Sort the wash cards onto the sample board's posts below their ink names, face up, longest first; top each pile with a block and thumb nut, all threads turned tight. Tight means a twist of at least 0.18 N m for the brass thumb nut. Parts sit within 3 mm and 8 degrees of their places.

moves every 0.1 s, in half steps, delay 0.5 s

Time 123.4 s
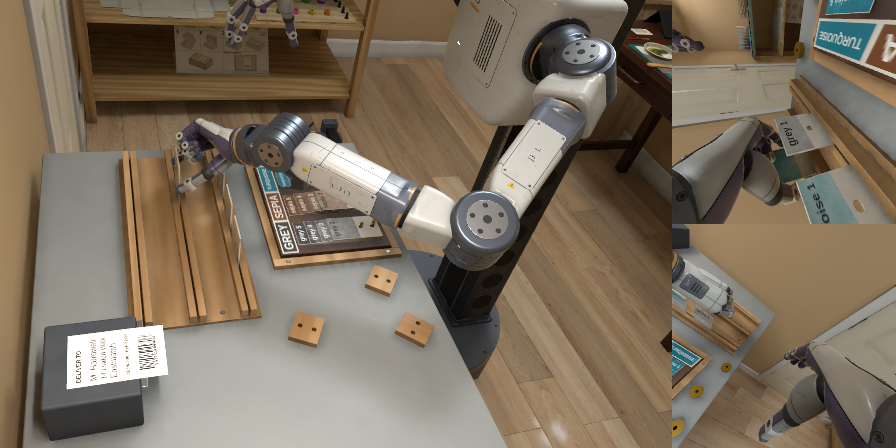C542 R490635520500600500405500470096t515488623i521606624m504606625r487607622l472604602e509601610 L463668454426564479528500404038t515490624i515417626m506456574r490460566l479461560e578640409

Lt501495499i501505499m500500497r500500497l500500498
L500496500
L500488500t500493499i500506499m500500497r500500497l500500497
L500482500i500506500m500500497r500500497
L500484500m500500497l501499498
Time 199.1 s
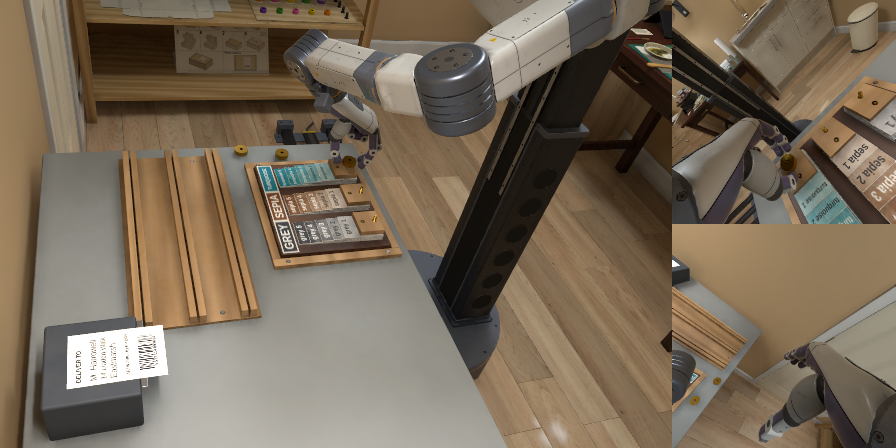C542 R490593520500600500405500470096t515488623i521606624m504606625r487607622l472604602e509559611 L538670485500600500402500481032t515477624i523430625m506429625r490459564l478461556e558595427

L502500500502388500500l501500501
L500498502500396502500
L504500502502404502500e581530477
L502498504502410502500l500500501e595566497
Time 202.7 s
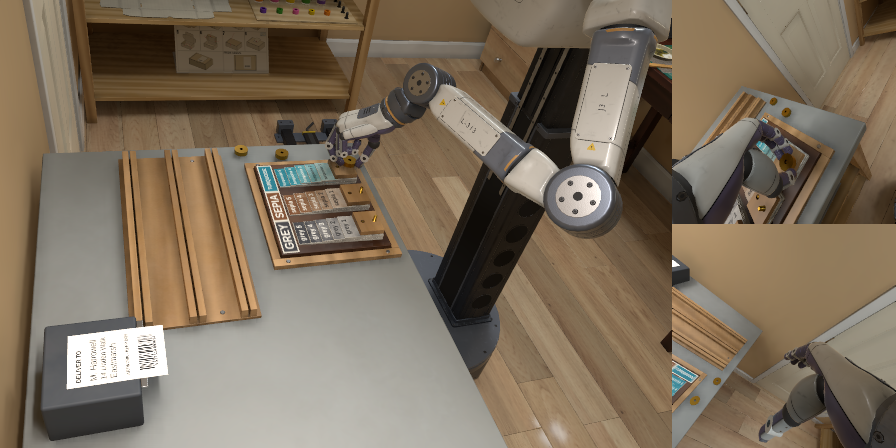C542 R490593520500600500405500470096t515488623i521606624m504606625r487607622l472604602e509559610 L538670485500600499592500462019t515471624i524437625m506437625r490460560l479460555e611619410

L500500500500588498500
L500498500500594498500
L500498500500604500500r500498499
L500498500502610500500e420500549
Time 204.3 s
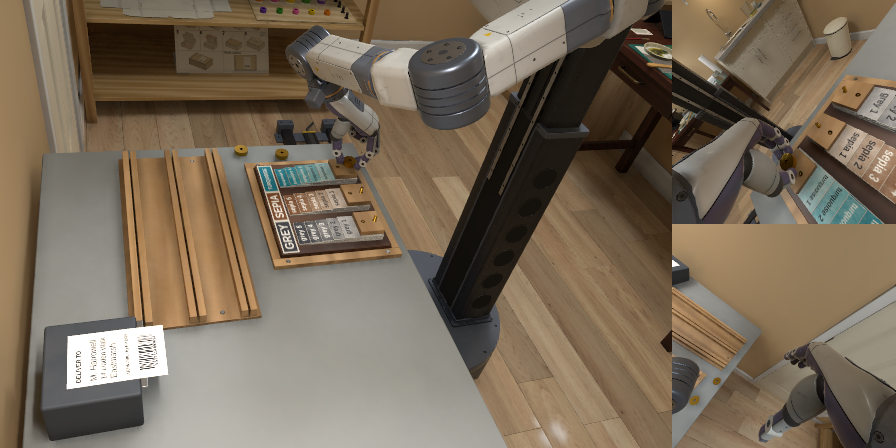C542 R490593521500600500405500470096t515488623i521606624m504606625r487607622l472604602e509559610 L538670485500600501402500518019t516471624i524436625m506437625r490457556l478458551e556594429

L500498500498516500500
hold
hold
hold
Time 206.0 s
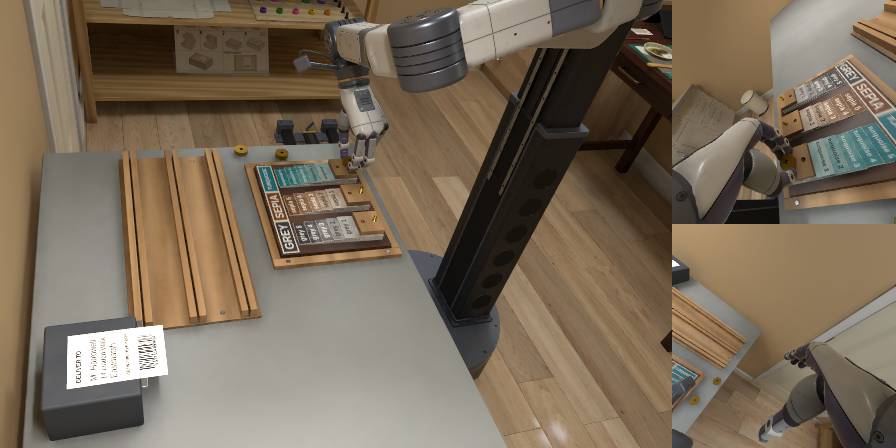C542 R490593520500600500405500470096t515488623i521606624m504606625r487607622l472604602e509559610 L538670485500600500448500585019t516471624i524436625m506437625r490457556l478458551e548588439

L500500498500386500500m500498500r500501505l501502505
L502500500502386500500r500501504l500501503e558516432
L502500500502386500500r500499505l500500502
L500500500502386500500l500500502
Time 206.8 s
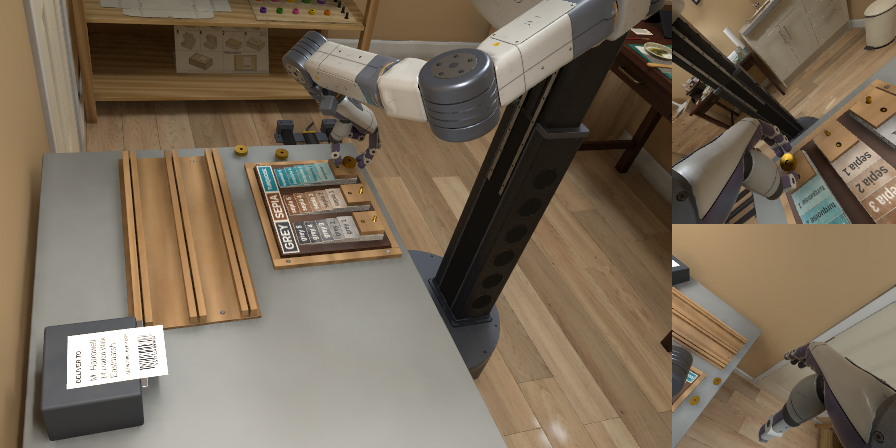C542 R490593520500600500405500470096t515488623i521606624m504606625r487607622l472604602e509559611 L538670485500600500408500462030t516476624i524431625m506430625r490459561l478461555e565596420

L502500500502394502500r500501501
L502500504502404502500l500500501e577524479
L504500504502410502500e589560498
L504500502500410502500e587574512
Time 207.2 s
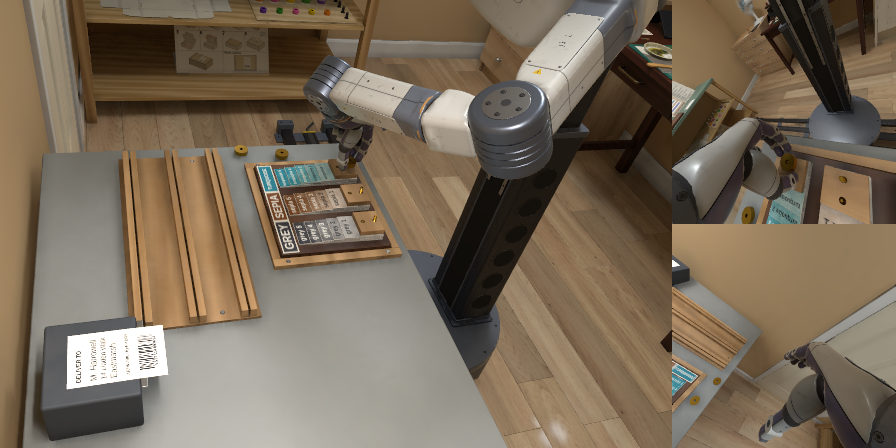C542 R490593520500600500405500470096t515488623i521606624m504606625r487607622l472604602e509559611 L537670485500600499456499410030t516476624i524431625m506430625r490459565l478461558e577597410

L502500500500408502500
L500498502500400502500t499500500
L498498504500390502500
L498498504498386504500
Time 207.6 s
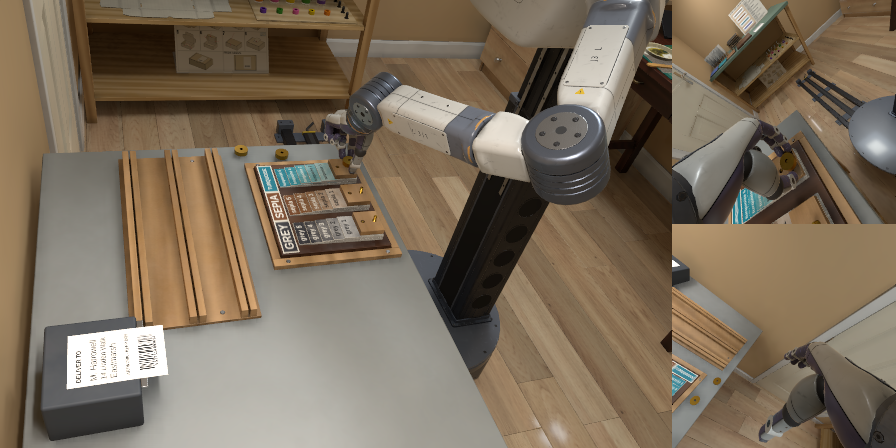C542 R490593520500600500405500470096t515488623i521606624m504606625r487607622l472604602e509559611 L538670485501600499530499405030t516476624i524431625m506430625r490460566l478461559e593599402

L498496502498386504500
L500498502498384502500
L500498502498388502500
L500498504498406500500e485560613
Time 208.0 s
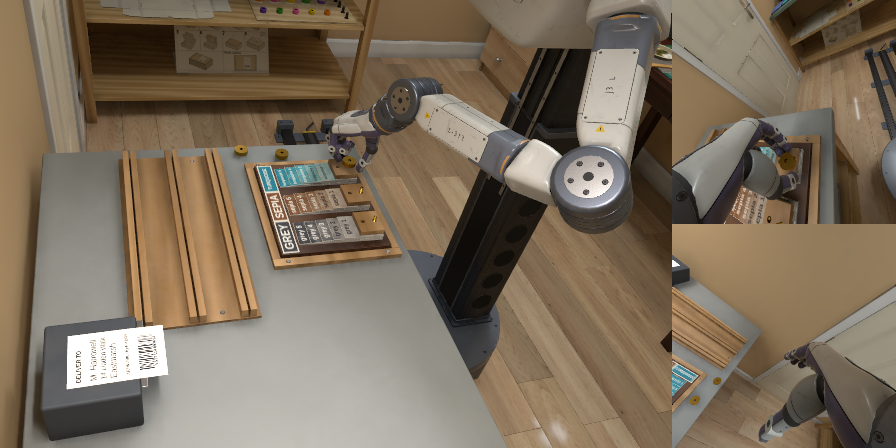C542 R490593520500600500405500470096t515488623i521606624m504606625r487607622l472604602e509559610 L538671485502600501588499453030t515476624i524431625m506430625r490460566l478461559e611618409

L500498504496430500500
L500498502496462500500
hold
hold
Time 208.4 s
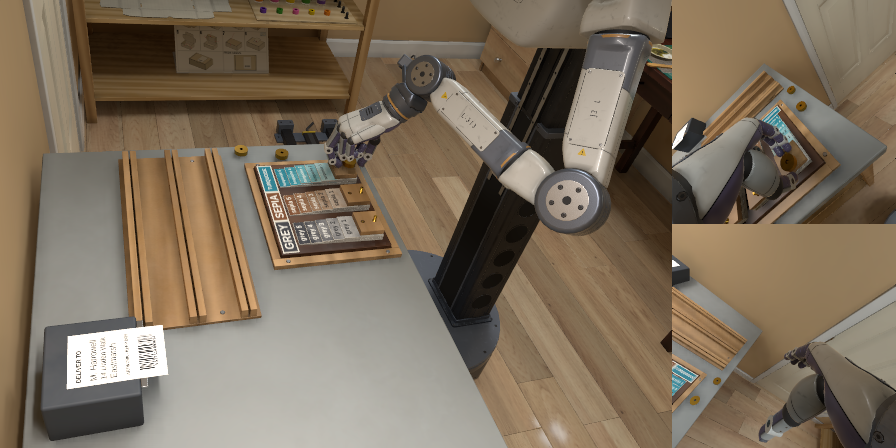C542 R490593520500600500405500470096t515488623i521606624m504606625r487607622l472604602e509559610 L538670485500600502595499532030t515476624i524431625m506430625r490460566l478461559e614637432

hold
L500500500500502500500t500496500i500505500m500504500
L500500502500504500500
L500500500500506500500t500496500i500505500m500504500
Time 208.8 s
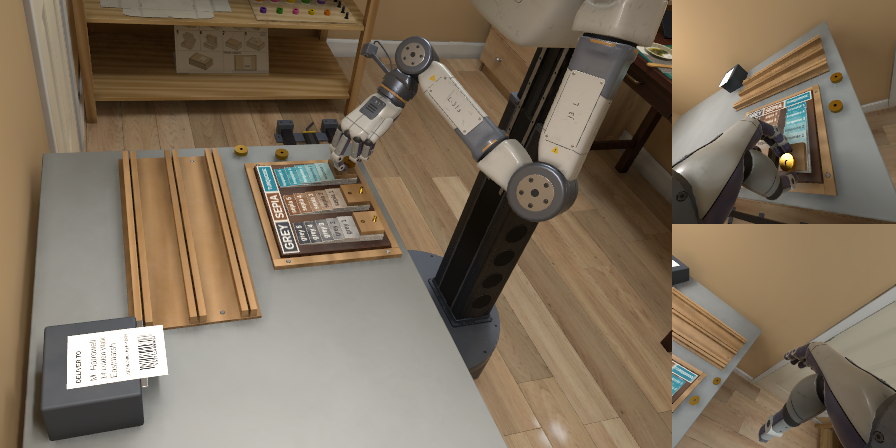C542 R490593521500600500405500470096t515488623i521606624m504606625r487607622l472604602e509559610 L538670485500600501573500569030t515476624i524431625m506430625r490460566l478461559e612642443

L500498500500506500500t500496500i500505500m500504500
L500498500500506500500t500501500i500505500m500504500
L500500500500508500500i499500500m500505500
L500500500500522500500t501493498i499504498m500502499
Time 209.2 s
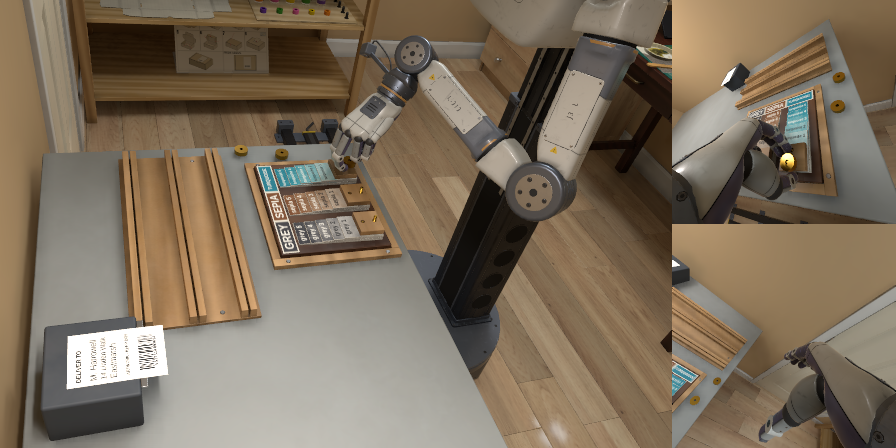C542 R490593520500600500405500470096t515488623i521606624m504606625r487607622l472604602e509559610 L538670485500600500573500568028t515475624i524432625m506431625r490460566l478461559e612642443

L502500502500542500500t501485497i499506498m500503498r500500497l501500498
L500500500500572500500t501486497i499507498e508456412
L500500500500598500500t501488497m500504498r500500497l501500497
L500500500500610500500t501488497i499508498r500500497
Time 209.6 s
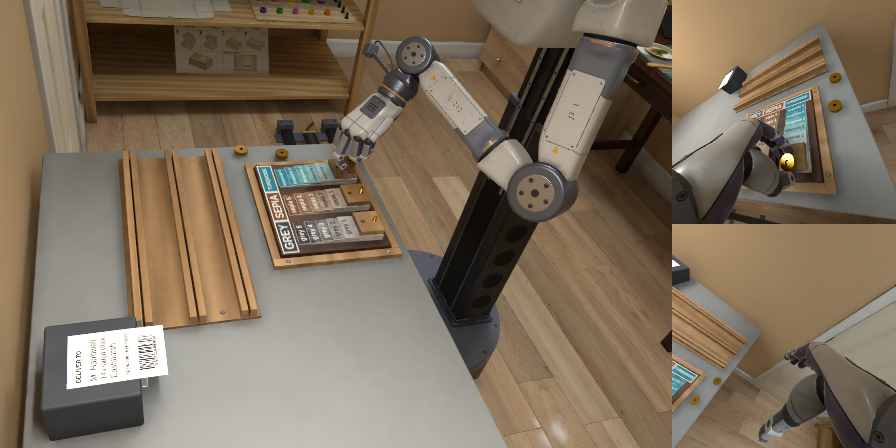C542 R490593520500600500405500470096t515488623i521606624m504606625r487607622l472604602e509559610 L538670485500600500576500565021t515473625i524437626m506436625r490460566l478461559e612642442

L500500500502614500500t501486496i499509497m500505498r500500497l501500497e489406390
L500500500502614500500t501485496i499510497m499506498r500500497
L502500500502614498500t502484495r500500497l500500498
L500500500502604498500r500499497l500500498
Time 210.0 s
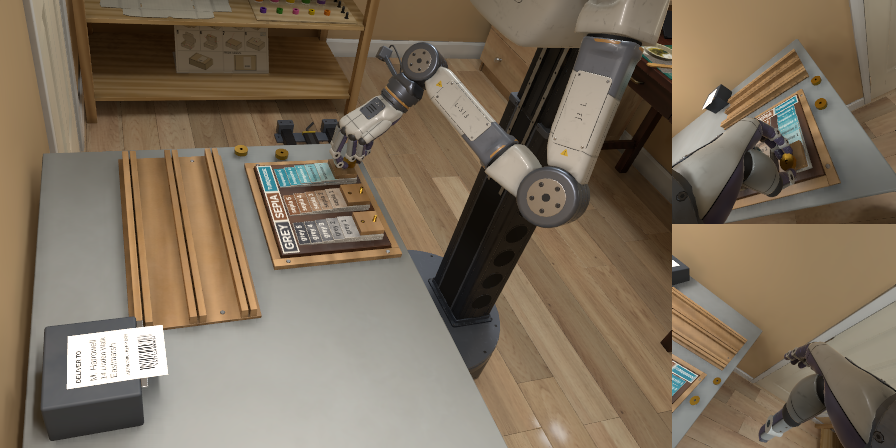C542 R490593521500600500405500470096t515488623i521606624m504606625r487607622l472604602e509559610 L538670485500600500592500540019t515471624i524436626m506436625r490460564l479461558e614637432

L500500500502596500500l500499498
L500498502502592500500e422424479
L500500500502590498500r499499499l500499499e412426492
L500500500500592498500t502487496i498508497l500499499
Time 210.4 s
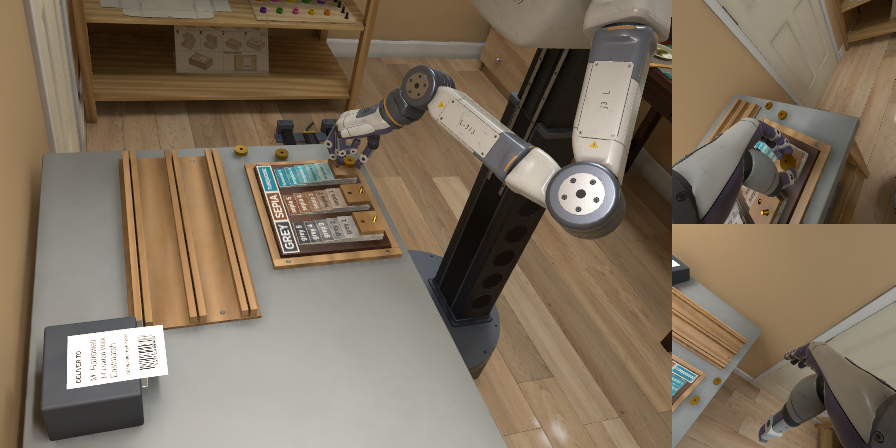C542 R490593520500600500405500470096t515488623i521606624m504606625r487607622l472604602e509559610 L538670485500600499588500452018t514470624i524437625m506437625r491460560l480461554e609614406

L500498500500600500500t502485496i498509497r500499499
L500498500500608500500i498511497r500499499l500499499
L500498500500612498500r500499499e415500553
L500498502500614498500t501487496i499509497m501505498r499499499
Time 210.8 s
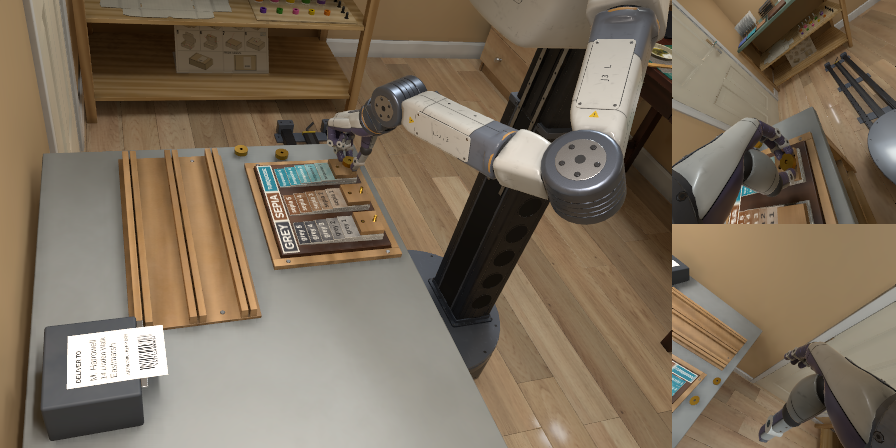C542 R490593520500600500405500470096t515488623i521606624m504606625r487607622l472604602e509559610 L538670485499600499544500410018t514470624i524437625m505437625r491459558l479460552e598603402

L500500502500616498500t501485496i499510497m501506498
L502500502500614500500t500487496i499509497m500505498r500499500e421492569
L502498500498614500500t501485495i498509497
L500498500498614500500t501484495i498510497m500506497
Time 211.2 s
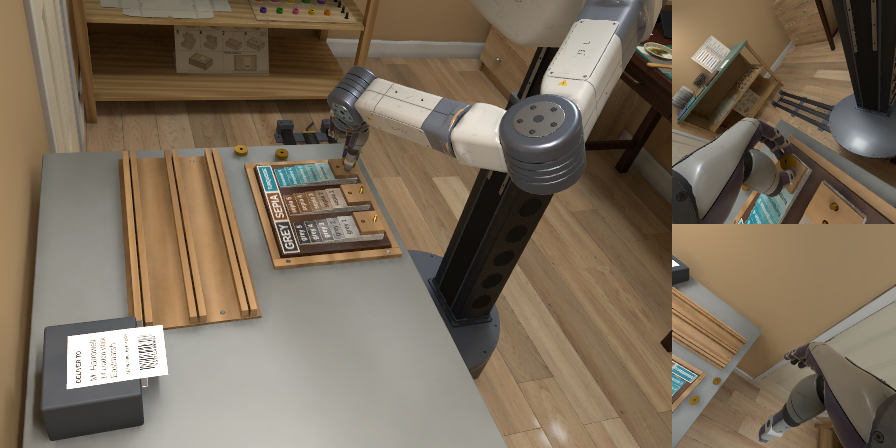C542 R490593521500600500405500470096t515488623i521606624m504606625r487607622l472604602e509559610 L538670485499600500466499406018t515470624i524436626m505437625r490458556l478459551e578597409

L500498500498614500500e444480564
L500498500498612502500
L500498500498614502500
L500498500500610500500t501489497i499507498m499503499e465472542
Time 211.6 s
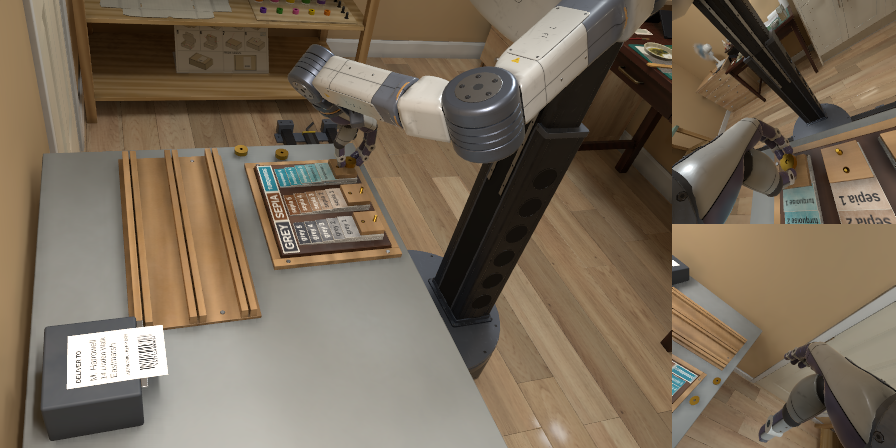C542 R490593520500600500405500470096t515488623i521606624m504606625r487607622l472604602e509559610 L538670485499600501408500461019t515471624i524437625m506437625r490457556l478458551e562596423

L500498500500592500500t501487497i499508498m499504499
L500498500500568500500t501485496i499509497m500505498
L500498500498536500500t501487496i499508497m500505498
Lt500489497i498507498m500504499
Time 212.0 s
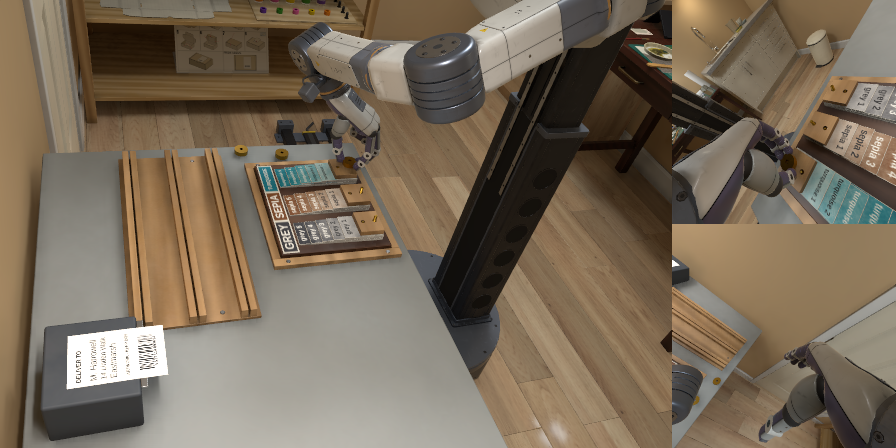C542 R490593521500600500405500470096t515488623i521606624m504606625r487607622l472604602e509559610 L538670485500600500405499532018t515471624i524437625m507437625r490457556l478458551e554593433

hold
Li499507498
Lt501492498i500506499m500503499
L500500500500498500500t500497499i500502499m500501499
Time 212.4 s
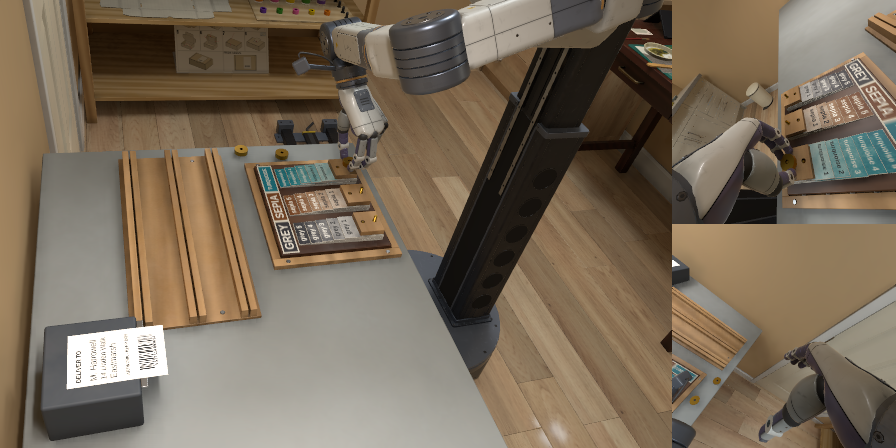C542 R490593521500600500405500470096t515488623i521606624m504606625r487607622l472604602e509559610 L538670485500600501448499585019t515471624i524437625m506437625r490457556l478458551e548588439

L500500500500494500500t500501500i500499500m500499500
L500500500500478500500t500503500i499497500m500497500
L500500500502456500500t500505500i499495500m500495500
L502500500502426500500i500495500m500494500r500502503l500501504
L500500500500402500500t501502500m500496500r500502506l500501503e526522469
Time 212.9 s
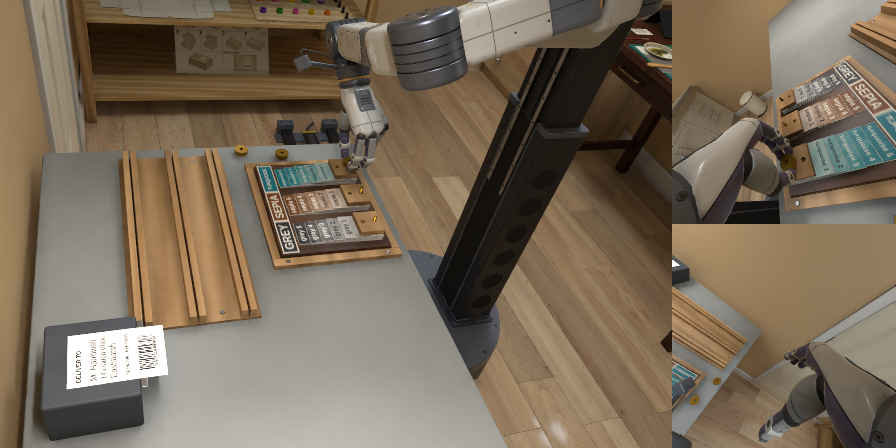C542 R490593520500600500405500470096t515488623i521606624m504606625r487607622l472604602e509559610 L538670485500600500449500586019t514471624i524437626m506437625r490457556l478458551e548588440

L500502500500390500500m500499500r500500505l501502506
L500500500502386500500r500500502l500500503
L502500498502386500500r500500502l500500503e549520439
L500500498502386500500r500500502l500500502
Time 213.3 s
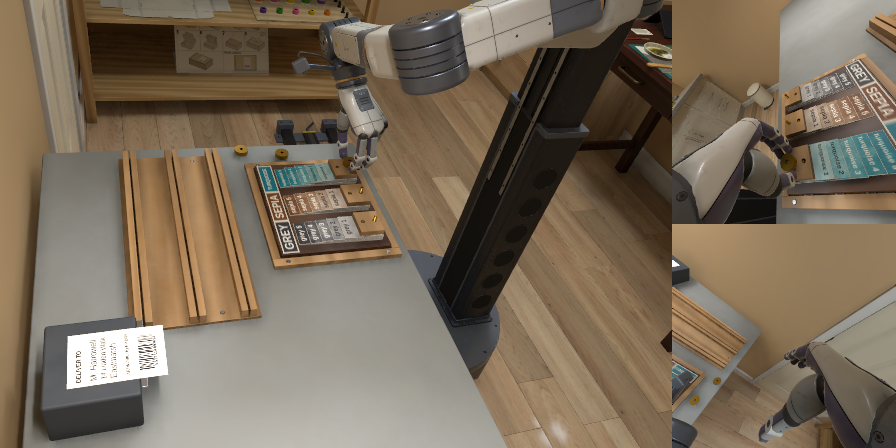C542 R490593521500600500405500470096t515488623i521606624m504606625r487607622l472604602e509559610 L538670485499600500431499573028t514475624i523432626m506432625r490457556l478459551e551591437

L500500500502386500500r500500502
L500500500502388500500r500500502e573508430
L500500500502384500500l501500501
L500500500502386502500
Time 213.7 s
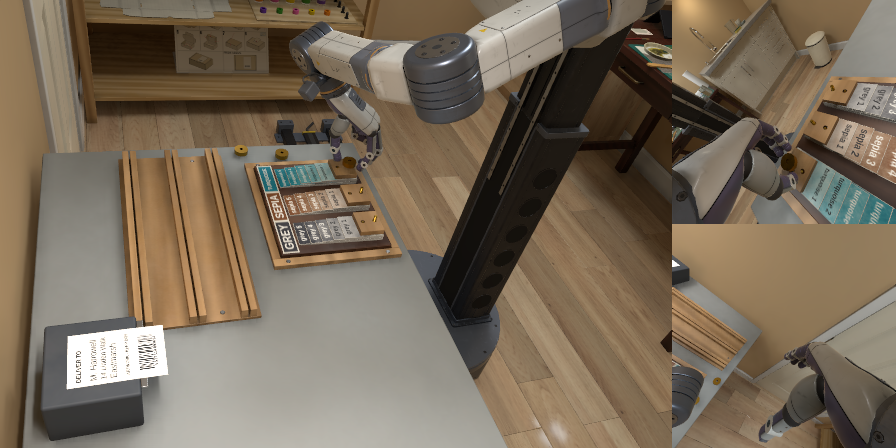C542 R490593521500600500405500470096t515488623i521606624m504606625r487607622l472604602e509559611 L538670485500600500400500503031t515476624i524430626m506430625r490459562l478460557e559595427

L502500500502386502500r500501501l500501501e586496439
L502500500502388502500
L502500500502394500500r500501501
L504498504502406502500e579530481
